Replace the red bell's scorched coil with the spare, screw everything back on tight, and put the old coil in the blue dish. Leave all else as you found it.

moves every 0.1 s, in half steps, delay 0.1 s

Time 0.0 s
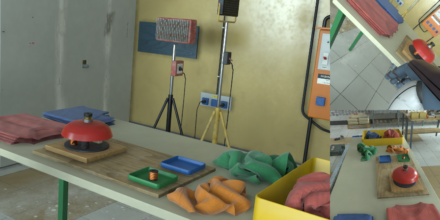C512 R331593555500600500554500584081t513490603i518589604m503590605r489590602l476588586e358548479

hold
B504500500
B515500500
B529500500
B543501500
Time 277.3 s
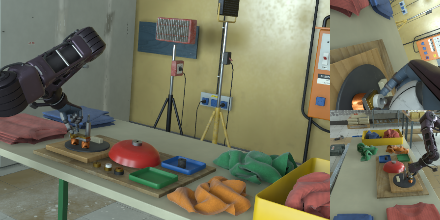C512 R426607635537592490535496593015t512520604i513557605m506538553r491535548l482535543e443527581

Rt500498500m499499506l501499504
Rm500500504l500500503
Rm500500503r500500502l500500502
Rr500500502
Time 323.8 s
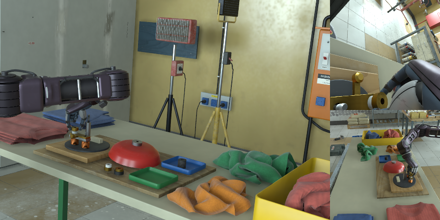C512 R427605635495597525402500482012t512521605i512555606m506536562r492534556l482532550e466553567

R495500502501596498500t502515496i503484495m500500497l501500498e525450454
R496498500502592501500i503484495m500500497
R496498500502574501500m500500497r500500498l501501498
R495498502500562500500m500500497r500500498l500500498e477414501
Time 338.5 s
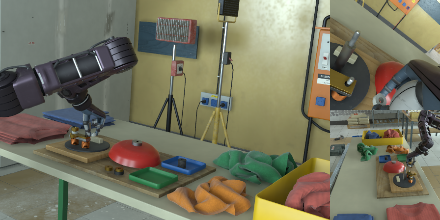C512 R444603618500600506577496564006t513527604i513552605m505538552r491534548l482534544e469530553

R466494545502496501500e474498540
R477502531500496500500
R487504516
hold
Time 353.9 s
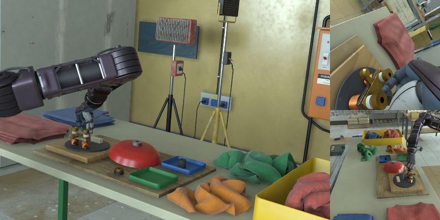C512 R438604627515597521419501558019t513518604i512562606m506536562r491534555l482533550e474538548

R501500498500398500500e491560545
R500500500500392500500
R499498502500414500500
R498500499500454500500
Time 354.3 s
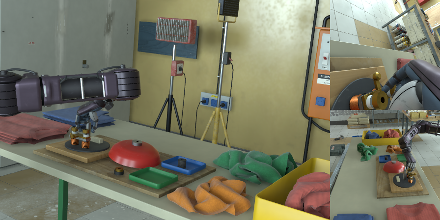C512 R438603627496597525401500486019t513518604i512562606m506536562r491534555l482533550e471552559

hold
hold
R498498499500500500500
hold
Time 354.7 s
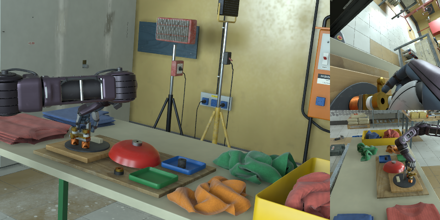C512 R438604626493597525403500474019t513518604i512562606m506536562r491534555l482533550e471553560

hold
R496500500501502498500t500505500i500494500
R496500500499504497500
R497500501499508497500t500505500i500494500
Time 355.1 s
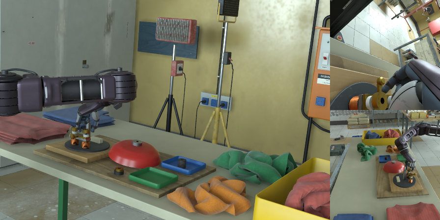C512 R438604626493597525403500475015t513520605i512559606m506536562r491534555l482533550e471553560

R497500501500510500500t500504500i501494500
R498500499500516500500t500501500i501498500e506490489
R496500498500526500500t500506499i501492498
R496500500501562498500t501511497i501487496m500500497r500500497l500500498
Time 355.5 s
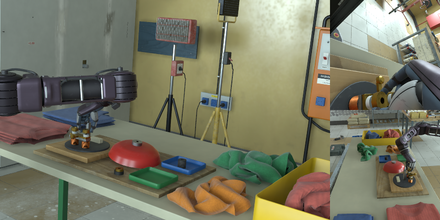C512 R438604627496597525401500484012t512522605i513556606m506536562r491534555l482533550e472551557

R496500500501596498500t502515495i502484494l501500498e522464442
R496498500502596501500i502485495
R495498502502582501500m500500497r500500498l501501498e498436474
R495498502500572500500r500500498
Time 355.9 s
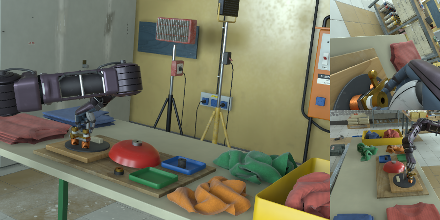C512 R438604627511597523409501542010t512523604i512555605m506536559r492534553l482533548e474542548

R495498502501566498500m500500497r500500498l500500498
R496498500500558500500e463418519
R496498500499552502500m500500497r500500498l500500498e483464511
R496500500499550502500e506514501
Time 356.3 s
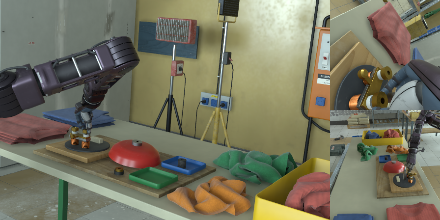C512 R438604627520596517433501574010t512523604i513555605m506537556r492534551l482533546e469528551

R497498501502552501500e520546497
R496498503501570498500t504514496m500501498r500501498l500501498
R496498503501598498500
R497498505501616498500e463508573
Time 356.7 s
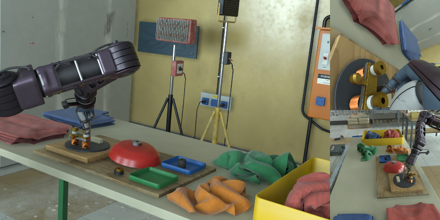C512 R438604627525597508467501594010t512523604i512555605m506537554r492534549l482534544e471533552

R497498505502624501500e433472591
R495498504500624500500e397434599
R500498504499624497500r500501499l500501500e384436592
R501498503499626497500e376450583
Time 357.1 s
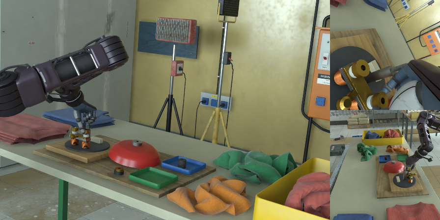C512 R438604627522597487547501588010t512523604i513555605m506538553r492535548l482534543e458528568

R502498501499626497500e383470569
R499498502501596498500e417490548
R496498503500546500500
R496498500
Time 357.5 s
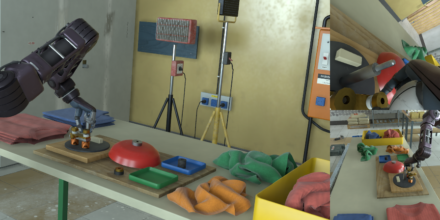C512 R438604627507597475597499523011t512523604i513554605m506538553r492536547l482535543e436521583

hold
Rt503514496i502487496r500501500
R496498500498498499500t501507498i501493498
R496498500498490499500t500499500i500501500r500499500
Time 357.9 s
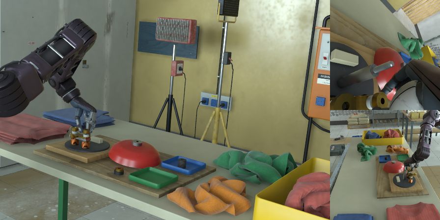C512 R438604627506597475598500521011t513523604i513554605m506538553r492536547l482535543e436522583

R494498499497458501500t500497500i500502500r500499500
R495498497499416502500t500496500i500504500
R494498494499386502500t500496500i500504500e580494441
R493500492499378502500i500503500e610522427
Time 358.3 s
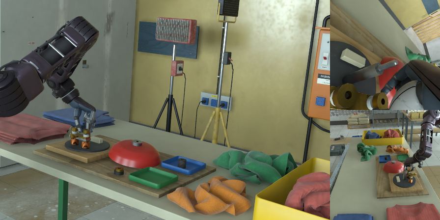C512 R438604627513596477587500550015t512520604i512557605m506538553r492535547l482535543e439519579

R496500495501376503500t500499500i500502500m500500501r500500501l500499501e624552413
R496500495501376503500m500499505r500500503l500498502e619566401
R499500493500380500500m500498506r500499503l501497503
R501500494500384500500m500499506r500499505l501499504
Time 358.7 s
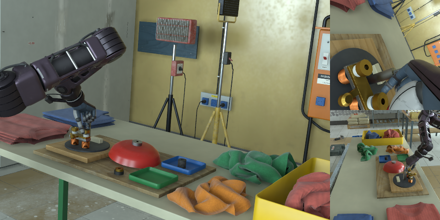C512 R437604627525597494517501599019t512518604i512560605m506537554r492535548l481534544e462527563

R500500496499400502500m499500505
R501500498501426503500r500500504l500500502e491464484
R502498501502448501500r500500502l500500501e485466499
R501498503503456499500r500500502l500500501e504500493
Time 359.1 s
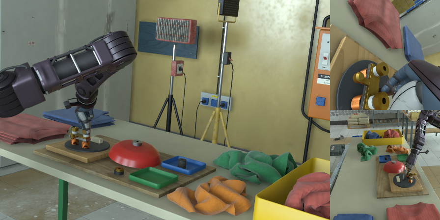C512 R438604626522597513445501583018t512518604i513561605m505536561r492534554l482533548e466524552

R499498502500456500500m500500501l500500501
R501500498500456500500l500500501
R502500496500444500500l500500501
R501500498500426500500l500500501
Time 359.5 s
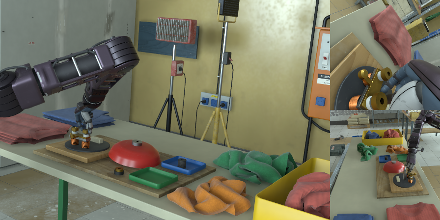C512 R438604627517597519425501566018t512518604i513561605m505536562r492534555l482533549e471532549

R501500498499412502500
R501500498500398500500e491562545
R500500500500388500500
R497498501502416501500
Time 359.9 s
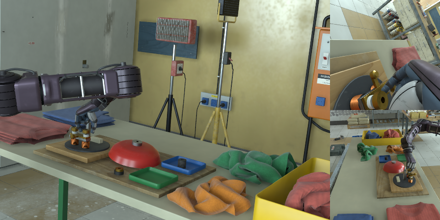C512 R438604626504597525401501512018t512518604i513561605m505536562r492534555l482533550e474549552

R496498500500462500500
hold
R499498497
R498500499500500500500t500503500i500496500
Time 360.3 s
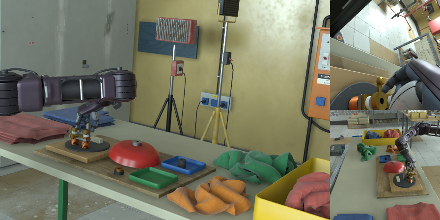C512 R438604626493597525403500475018t512518604i513561605m505536562r492534555l482533550e471552560

R498500499500502500500t500504500i500495500
R498500499501504498500i500495500
R498500499501506498500t500503501i500494500e502492496
R497500501500508500500t500503501i500494500
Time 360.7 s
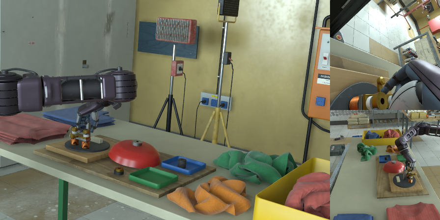C512 R438604626494597525403500476013t512521604i513557606m505536562r492534555l482533550e471552559

R497498501500514500500t500504500i500499499
R498500499500522500500i501495499
R496500500501556498500t501509497i501490497m500501499r500500499l501500499
R496500500501592498500t502513496i502484495m500500497r500500497l501500498e522460442
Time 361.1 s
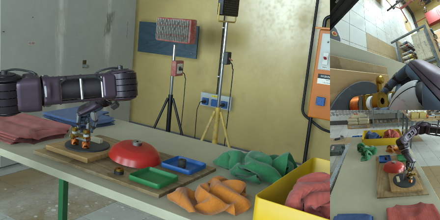C512 R438604626496597525401500486011t512522605i513556606m505536562r492534555l482533550e472551557

R494498499502600501500t502514495i502483494
R495498502502584501500t502513496m500500497l500500498
R496498503500574500500m500500497r500500498l500500498e482420495
R496498503501566498500t502514496r500500498
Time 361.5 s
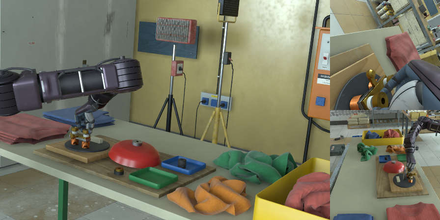C512 R438604627514597522415501552010t512523604i513555605m505537559r492534552l482533547e473537549

R496498500500556500500i503484495m500500497r500500498l501500498e453402524
R496498498500548500500e465440518
R496500498499546502500m500500498r499500498l500501498e496496503
R496498500500546500500m500500498r499500498e518536496
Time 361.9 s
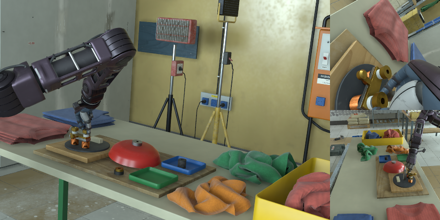C512 R438604627521597516437501578010t512523604i513555605m505537556r492534550l483533545e467524552

R497498501500548500500e524552497
R497498501500570500500
R498498504501600498500t504514496m500501499r500501499l500501499
R497498505501620498500e458502577
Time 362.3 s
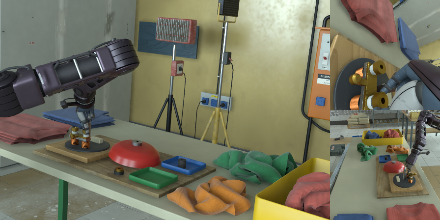C512 R438604627524597507470501595010t511524604i514555606m505537554r491534549l482534544e470532552

R497500505501624498500e429472594
R498500504500624500500e393436597
R501498503499624497500m500500499r500501499e382438589
R502498501499626497500e383460578
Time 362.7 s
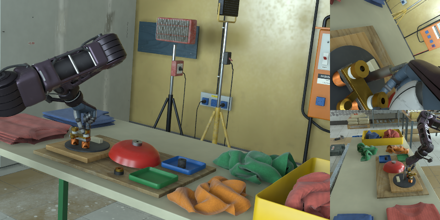C512 R438604627521597487552501585010t512523604i514554605m505538553r492535548l482535543e457527570

R502498501498624499500e394482566
R497498501498584499500e430496542
R496498500498538499500
hold
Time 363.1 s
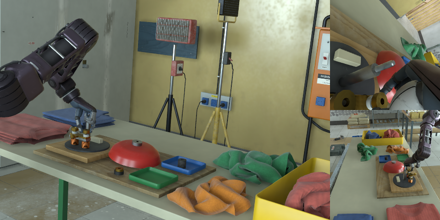C512 R438604627507597475597500524011t512522604i514554605m505538552r492536547l482535543e437522582

hold
hold
hold
R496498500500494500500t502509498i500491498
R494498499502482501500t500502500i500498500
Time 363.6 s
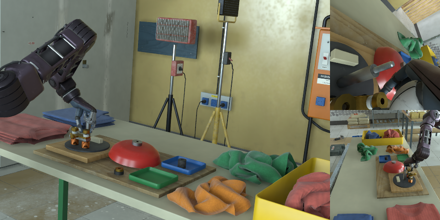C512 R438604627506596474598500520011t512522604i514554605m505538552r492536547l482535543e436522583

R494498499502448501500t500498500i500502500
R495500497500414500500t500496500i501503500
R494500494498394499500t500495500i501504500e577500446
R494498494499390502500i501503500e597516434
